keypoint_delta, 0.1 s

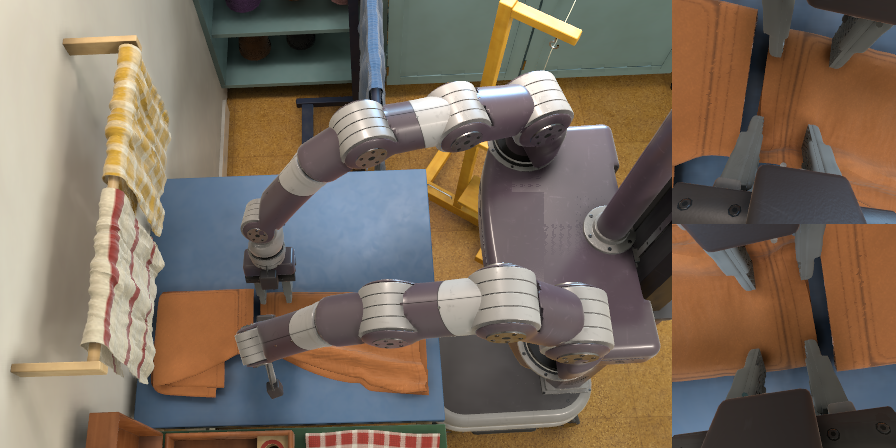R -187 1414 470, 1 95 -30, -100 1 -3, 41. L -190 1418 383, -2 95 31, 100 1 3, 40. Base. Camera 2246, -4 91 40, 100 5 0

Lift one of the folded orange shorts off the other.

R500506499500500499500500499 L501504499500500499500500499 B500500500
